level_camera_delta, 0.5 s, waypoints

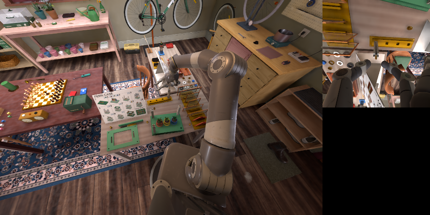R 77 733 687, -7 98 16, -96 -2 -26, 28, tips 0 -27 176, 30 124 157, 0 24 178, -30 125 157. Base. Head 16 58. Camera 946, 0 85 52, 100 0 0

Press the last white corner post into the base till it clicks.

R500520500500500500501t500500500i500500500m500500500r500500500 B500500501 E499500
